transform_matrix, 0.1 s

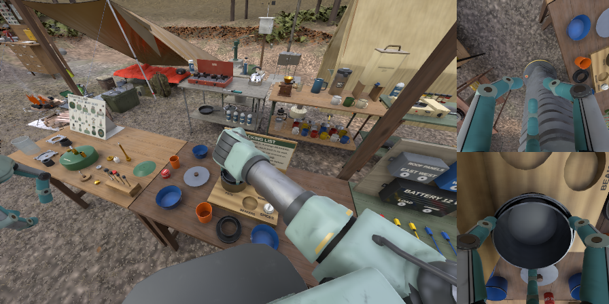R 623 -193 116, 0 0 -100, -43 90 0, 127, tips 0 -72 148, 62 34 148, -62 35 148. L 353 331 463, 0 0 -100, 86 -50 0, 40, tips 0 28 147, 24 -14 147, -24 -14 147. Base. Head -15 42. Camera 108 -19 757, 71 -19 -67, -26 -97 0
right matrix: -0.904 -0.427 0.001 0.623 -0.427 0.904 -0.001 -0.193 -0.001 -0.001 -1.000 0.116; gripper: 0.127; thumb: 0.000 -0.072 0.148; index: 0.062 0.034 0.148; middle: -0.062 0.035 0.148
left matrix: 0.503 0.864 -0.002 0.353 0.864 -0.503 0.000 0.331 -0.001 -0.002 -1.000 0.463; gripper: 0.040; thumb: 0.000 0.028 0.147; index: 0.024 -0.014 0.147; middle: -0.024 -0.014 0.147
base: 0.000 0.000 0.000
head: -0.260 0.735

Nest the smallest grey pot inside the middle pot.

right matrix: -0.905 -0.426 0.002 0.623 -0.426 0.905 0.000 -0.194 -0.002 -0.001 -1.000 0.116; gripper: 0.112; thumb: 0.000 -0.063 0.149; index: 0.048 0.026 0.150; middle: -0.048 0.028 0.150
left matrix: 0.503 0.864 -0.002 0.353 0.864 -0.503 0.001 0.331 0.000 -0.003 -1.000 0.464; thumb: 0.000 0.027 0.147
